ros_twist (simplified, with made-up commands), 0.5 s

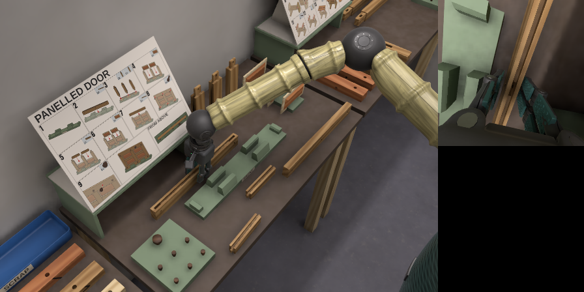R 867 -33 39, 11 -1 -99, 99 -6 11, 38. Camera 285 661 1187, 38 -54 -75, -81 -58 0

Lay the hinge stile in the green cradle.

twist: {linear: {x: 0.001, y: 0.000, z: -0.002}, angular: {x: 0.00, y: 0.00, z: 0.00}}
gripper: {position: 0.000}
